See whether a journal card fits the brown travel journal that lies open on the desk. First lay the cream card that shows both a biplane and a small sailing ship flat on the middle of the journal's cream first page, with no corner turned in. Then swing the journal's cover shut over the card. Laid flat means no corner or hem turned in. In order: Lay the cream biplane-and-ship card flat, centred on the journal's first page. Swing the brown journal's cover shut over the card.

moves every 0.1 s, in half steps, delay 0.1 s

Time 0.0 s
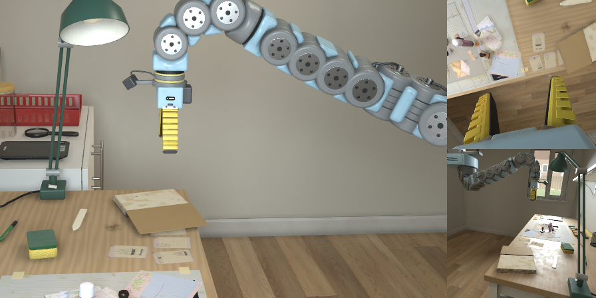C517 R476606603500600500484500599092e531549611

hold
B500496500
B500487500
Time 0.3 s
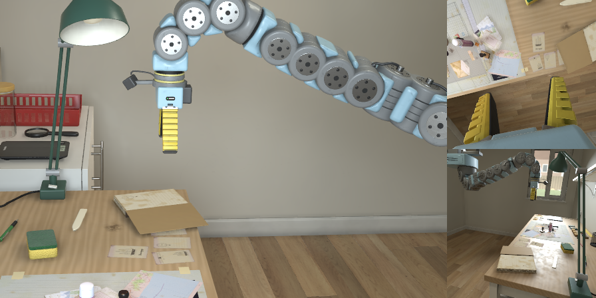C517 R476606603500600500484500599092e531549611

B500475500
B500463500
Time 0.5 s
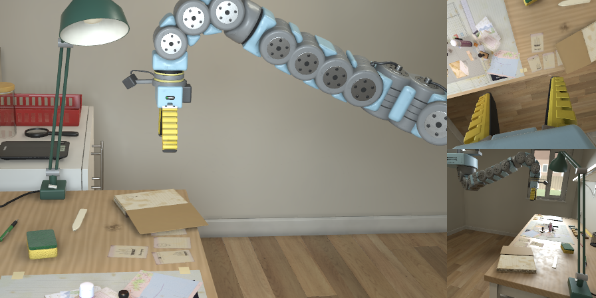C517 R475606608500600500484500599092e530549616

B500452499
B500444499
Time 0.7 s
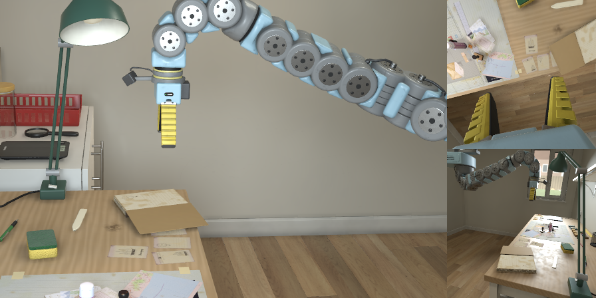C517 R473606618500600500484500599092e529549626

B500440500
B500438500
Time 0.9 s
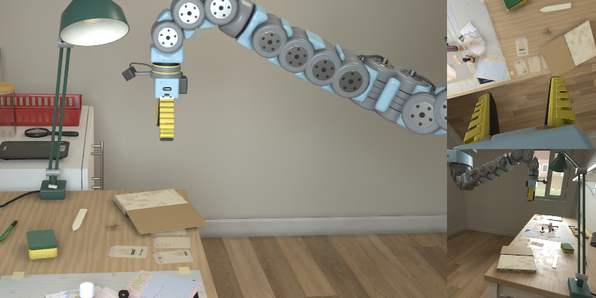C517 R471606632500600500484500599092e527549639

B500438500
B500441500
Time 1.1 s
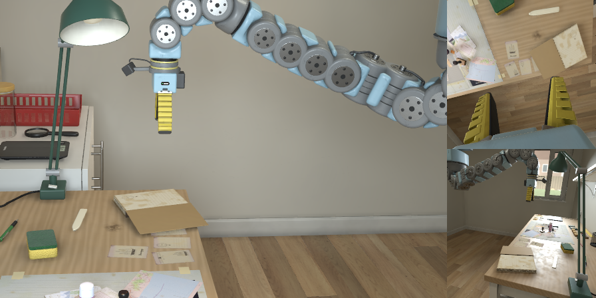C517 R469606646500600500484500599092e525549653

B501447499
B501456499
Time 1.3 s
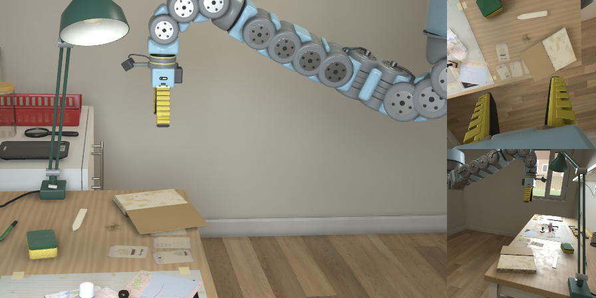C517 R466606661500600500485500599092e522549665

B500466500
B499478500
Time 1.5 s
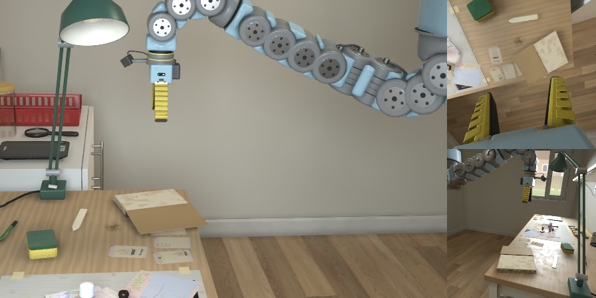C517 R466606666500600500484500599092e521549674

B500490500
hold
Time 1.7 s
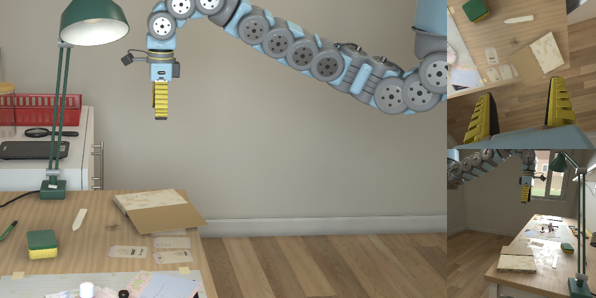C517 R465606669500600500485500599092e521549676

hold
hold
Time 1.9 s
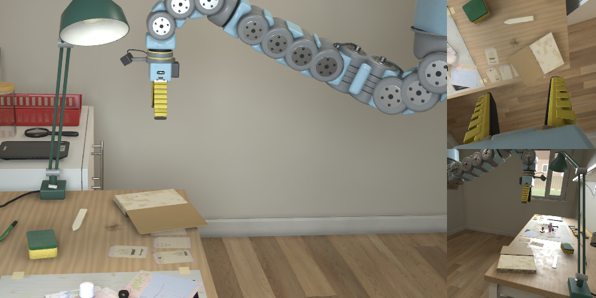C517 R465606668500600500484500599092e521549676

hold
hold
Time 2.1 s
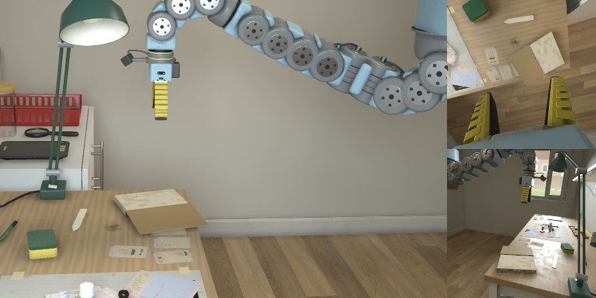C517 R465606668500600500484500599092e521549676

hold
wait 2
R500502500e499502503
